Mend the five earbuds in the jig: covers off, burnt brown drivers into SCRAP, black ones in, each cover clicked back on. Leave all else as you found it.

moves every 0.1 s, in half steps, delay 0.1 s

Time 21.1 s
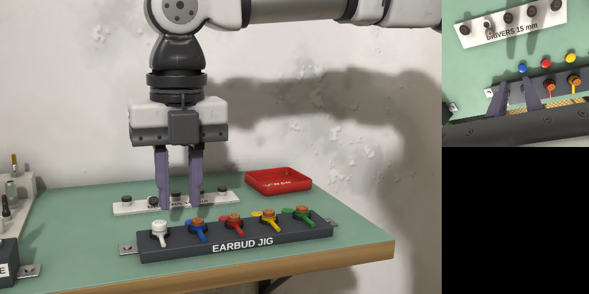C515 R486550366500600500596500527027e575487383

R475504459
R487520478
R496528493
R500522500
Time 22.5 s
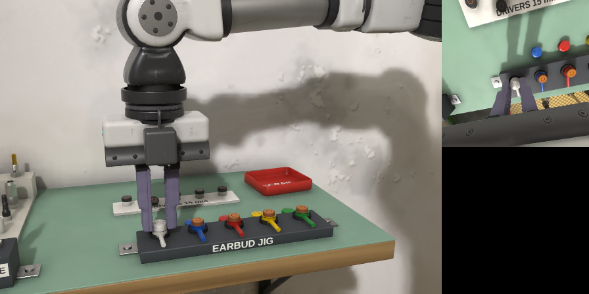C515 R483554361500600500596500527017e570489383

hold
R500494502
R500486500
R500476500
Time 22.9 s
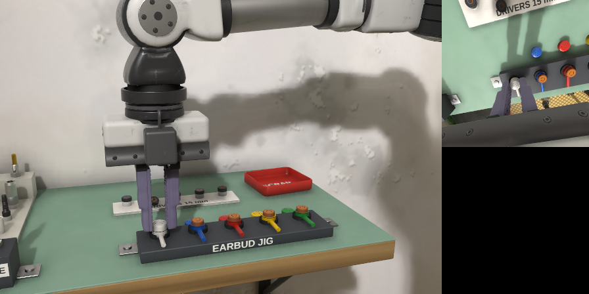C515 R483554361500600500596500527017e570489383

R500476502e503486497
R496482518e501488496
R490492533e500498500
R488512542e497510503
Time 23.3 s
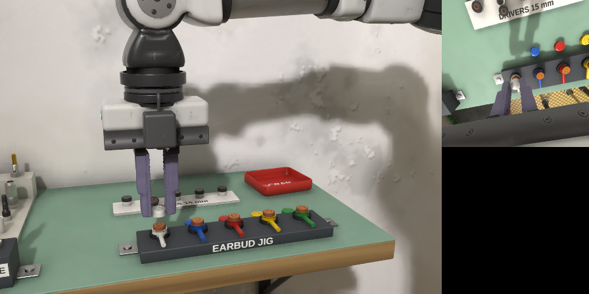C515 R482550363500600500596500527017e570487383

R488528542e495518505
R493536531e497522505
R496536518e501518504
R499536506
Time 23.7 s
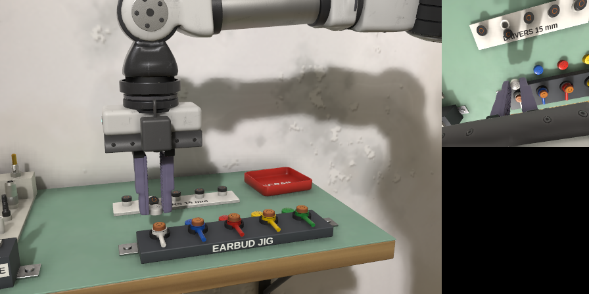C515 R480555370500600500596500527017e569491384

R500532502
R500520500
hold
hold
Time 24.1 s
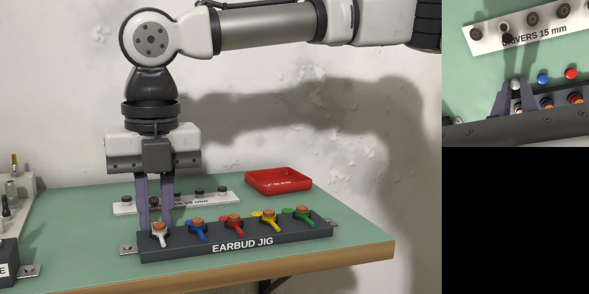C515 R480560371500600500596500527017e569493384

R500500498500500500510
hold
hold
hold
hold
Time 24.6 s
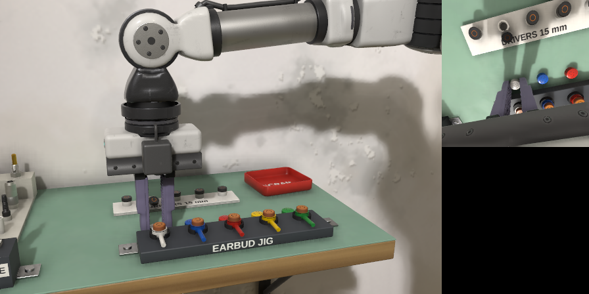C515 R480560370500600500596500527017e569493384

hold
hold
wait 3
R498484500500500500495
R499466498
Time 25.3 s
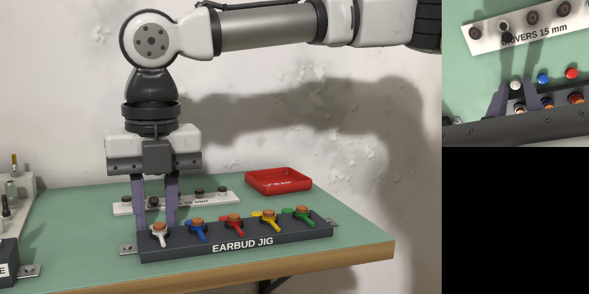C515 R480560370500600500596500527027e569493384

R504454482
R510454467e508470494
R513470454e508474494
R514490452e505486497
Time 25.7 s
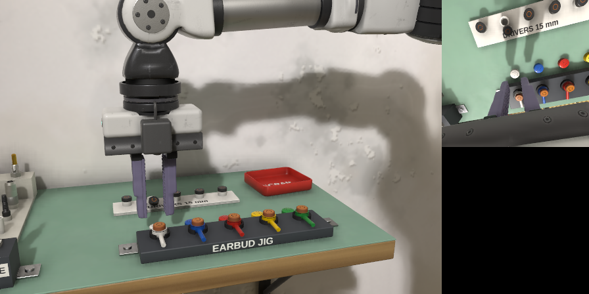C515 R481551366500600500596500527022e570487383

R510516467e502502500
R503526488
R500522498
hold
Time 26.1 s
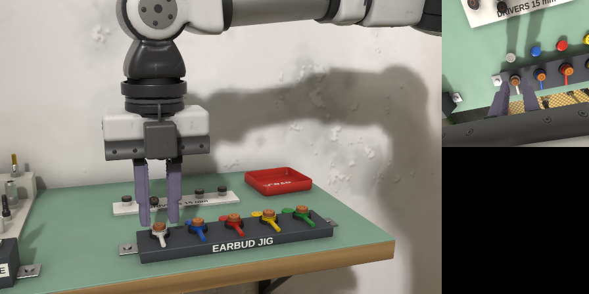C515 R483554361500600500596500527022e570488383

hold
hold
R500500502500500500490
hold
hold
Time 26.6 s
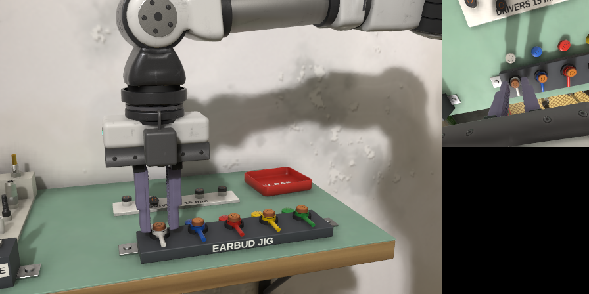C515 R483554361500600500596500527022e570489383

hold
hold
R500500500500500500496
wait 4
R500486500
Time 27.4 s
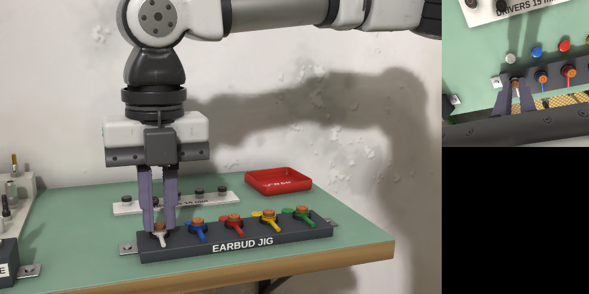C515 R483554361500600500596500527014e570489383

R503474503
R517472525
R534480549500498500500
R550486574e564498497
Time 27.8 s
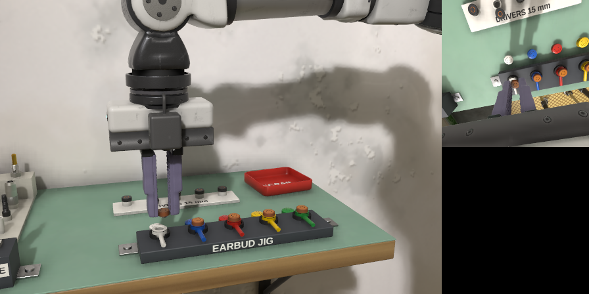C515 R486550365500600500596500528014e574487383

R560490584500498500500e571502494
R563494591500498500500e574504493
R563498591500496500500e563510493
R565500591e560512492
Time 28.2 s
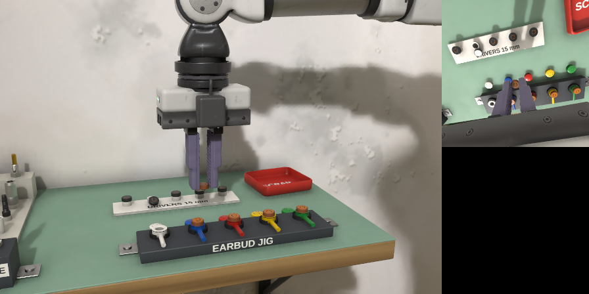C515 R498548383500600500595500530014e589488382

R565502591e554512490
R563504591502498500500e547514491
R563508591e541514491
R563512591502498499500e535514492
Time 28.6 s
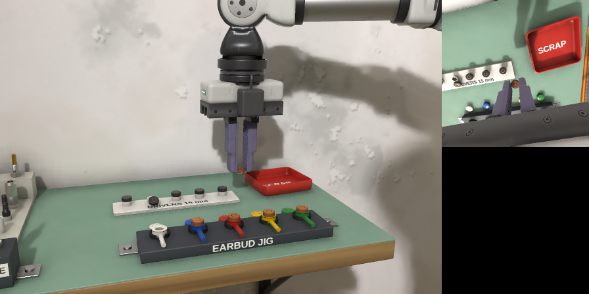C515 R511549401500600500595500531014e599491380

R561516589500498498500e528518494
R549524571e521520497
R535530552500498500500e517520498
R519534525502498500500e508516500
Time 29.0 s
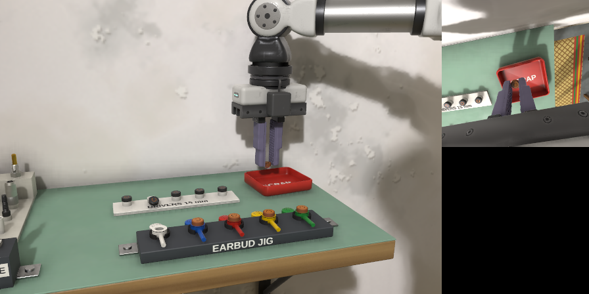C515 R521554416500600500595500532014e603495379

R506534510e504514501
R500522502
hold
hold
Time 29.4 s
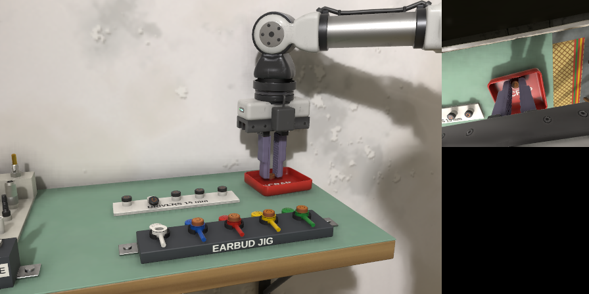C515 R522558417500600500594500533014e604497379

R500500498
hold
R500500500500500500510
R500500500500500500505
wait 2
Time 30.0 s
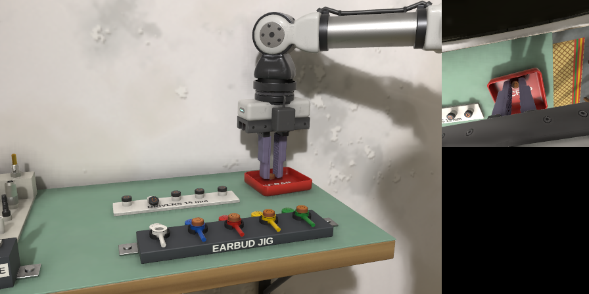C515 R522558417500600500594500533016e604497379

hold
hold
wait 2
R500484500500500500503
R497468495
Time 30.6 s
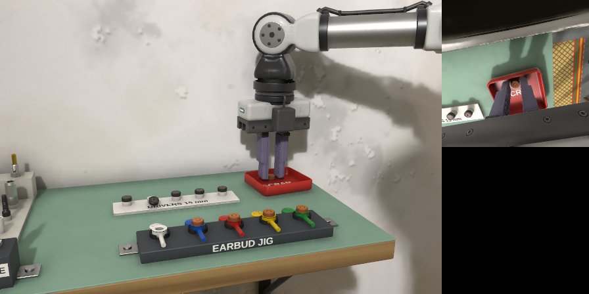C515 R522558417500600500594500533019e604497379

R489462479
R477468458500502500500
R464476436e490478500
R459482422498502500500e485478501
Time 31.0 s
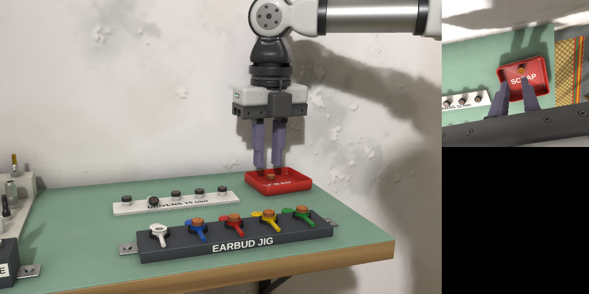C515 R518551410500600501595500532022e603493379

R454486415498502500500e479480503
R455490413e476486505
R453494413500502500500e472488506
R454496415500502500500e468488507
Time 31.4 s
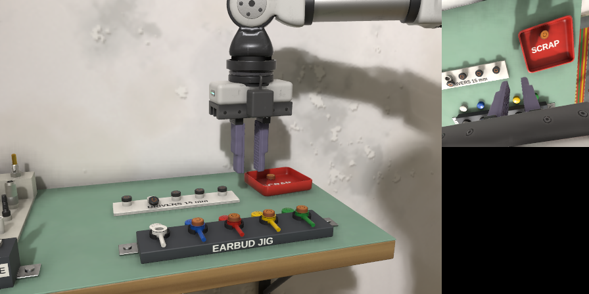C515 R509549392500600501595500531022e598490380

R454498415498502500500e463488508
R454500415498502500500e459490509
R455504413498504500500e453494509
R456506418e453490507
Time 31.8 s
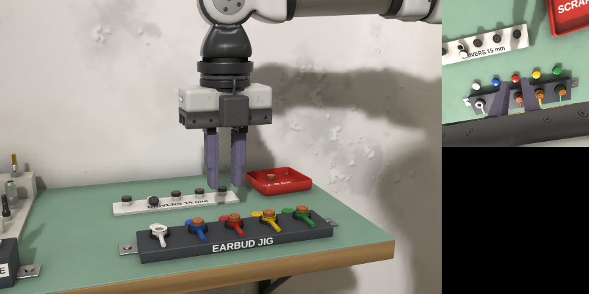C515 R500549375501600500596499529022e589488381

R463512430
R471518448500502502500
R484526472
R494528490
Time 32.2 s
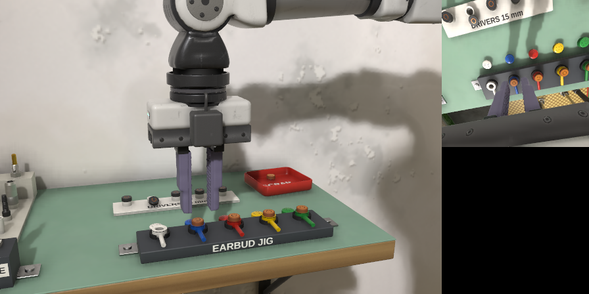C515 R494552364500600500596500527022e582487382

R500520500
hold
hold
hold
R500500500500500500490
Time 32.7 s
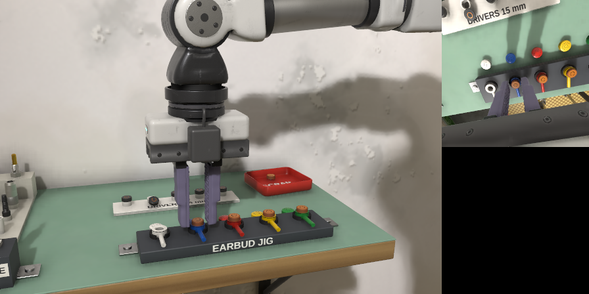C515 R494554364500600500596500527022e582489383

hold
hold
hold
R500500500500500500496
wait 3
R500486500
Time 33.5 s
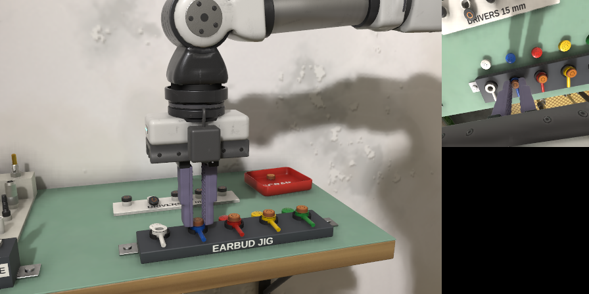C515 R494554364500600500596500527014e582489383

R503474505
R515472522
R529480544500498500500e537492492
R544486564e552498490
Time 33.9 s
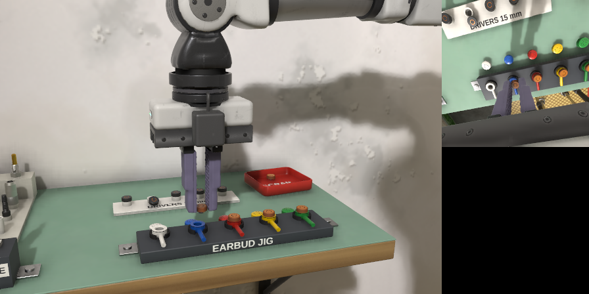C515 R497550368500600500596500528014e586487382

R552490574500498500500e558504489
R555494579500498500500e558510489
R555498581e552508488
R556500583500496498500e548508487
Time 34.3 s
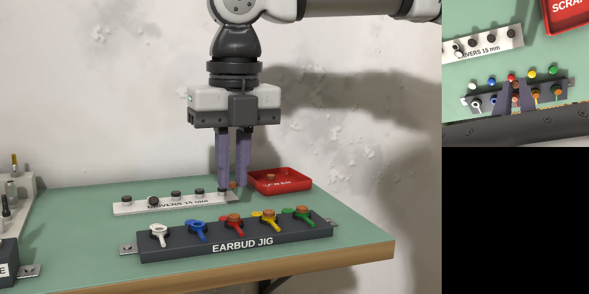C515 R507548384500600500596501529014e598489380

R557502581
R555504581
R555508581502498500500
R557512581e533512489
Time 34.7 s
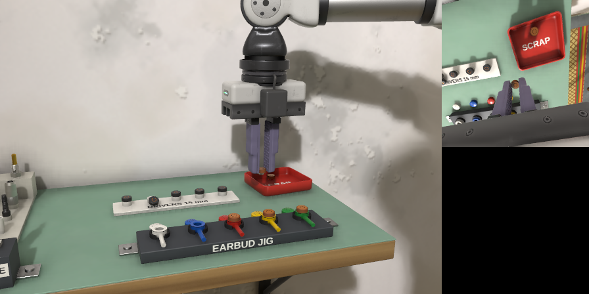C515 R519549400500600499595500531014e606492378

R554516577502498500500e529514490
R543522562e520516494
R531530542500498498500e511518498
R515534522e504514501
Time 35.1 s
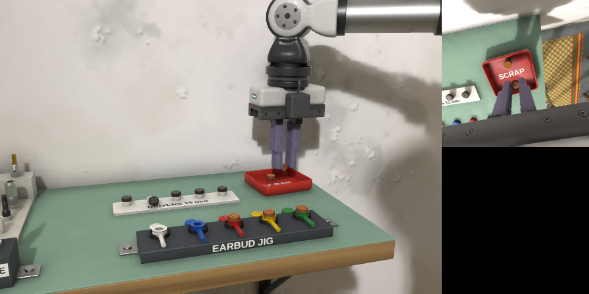C515 R528554413500600500595500532014e610495376

R504534507500498500500
R500524502
hold
hold
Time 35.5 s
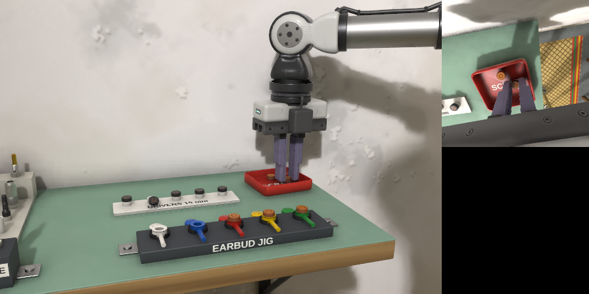C515 R528559414500600500594500533014e610498377

hold
R500500498500500500510
R500500498500500500505
R500500500
hold
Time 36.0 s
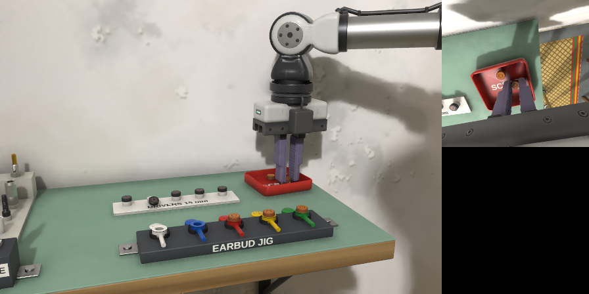C515 R528558414500600500594500533019e610498377

hold
hold
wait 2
R500482500500500500503
R497466495
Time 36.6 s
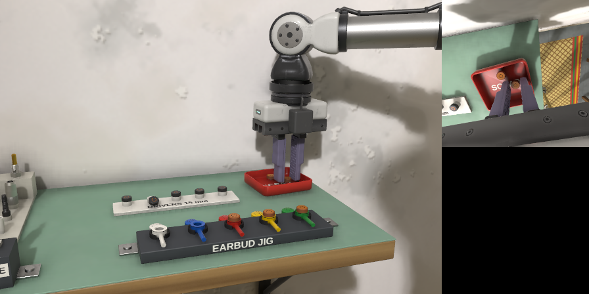C515 R528558414500600500594500533019e610497377

R489460477
R478468456500502500500
R467476432500504500500e492474498
R458480418
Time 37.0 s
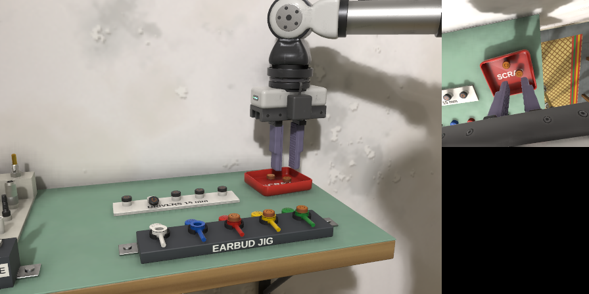C515 R525551408500600500595500532022e609493376

R455486411500502500500
R454492409498502500500
R453496411498504500500e471482508
R453498411
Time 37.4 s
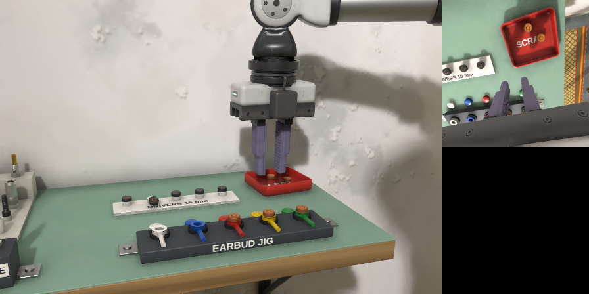C515 R516549390500600500595500530022e605490377

R456502409500502500500
R457506412500502500500
R464512428
R472518446498502501500e467496509
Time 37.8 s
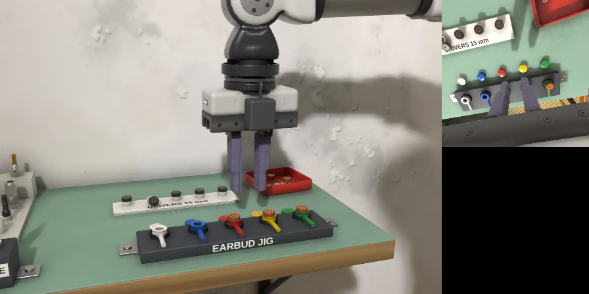C515 R508549372500600501596499529022e596488380

R484526472e482502506
R496528489500502500500e493510504
R500520500e499514504
R500508500e500506502
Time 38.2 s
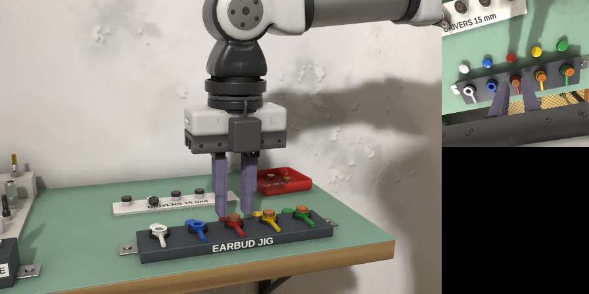C515 R505554367500600500596500527022e594489381

hold
hold
hold
R500500500500500500490
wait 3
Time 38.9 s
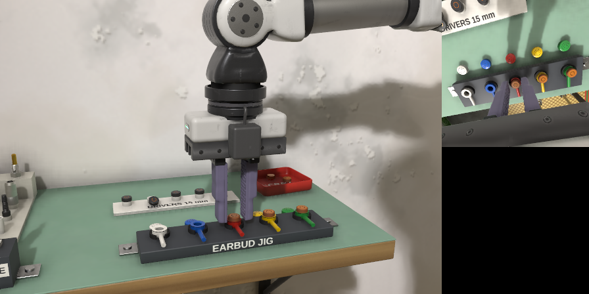C515 R505554367500600500596500527021e594489381

hold
R500500500500500500496
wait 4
R500486500
R501474504
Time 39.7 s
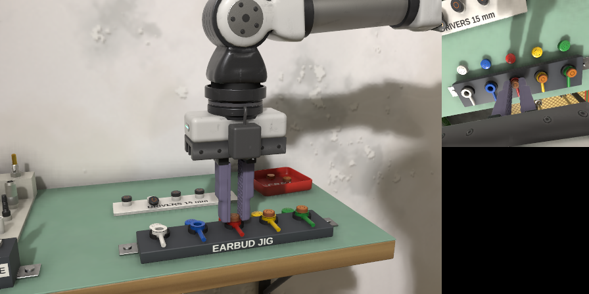C515 R505554367500600500596500527014e594489381

R509472525500498500500
R517480547
R525488568498498500500e531502491
R528492579500498500500e531504491
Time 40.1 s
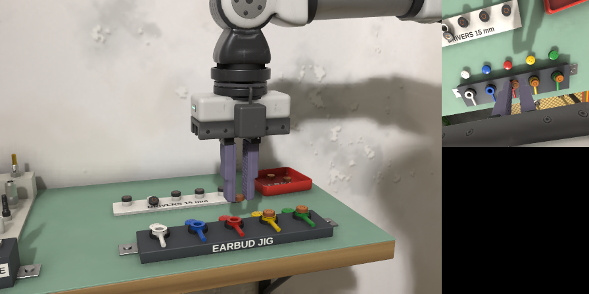C515 R507549373500600500596500528014e596488380

R531496586e529508492
R532498588502496500500e526510494
R533504586e522512495
R531506586e515512497
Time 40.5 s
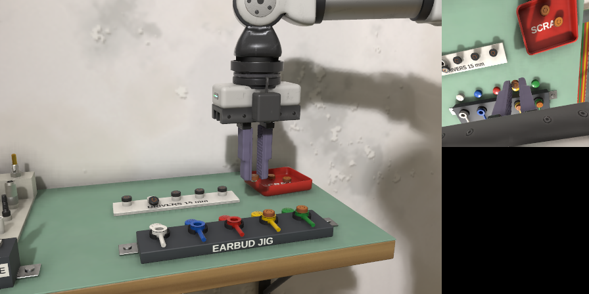C515 R514549393500600500595500531014e603490378

R531510586500498500500e513514499
R530514583502496500500
R523524565
R516530545
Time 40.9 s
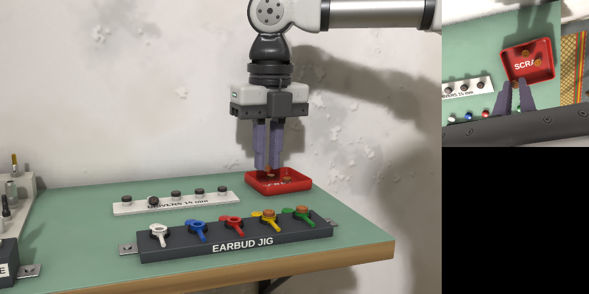C515 R520552408500600500595500532014e605494378

R509534523
R502534509500498500500
R500522500
hold
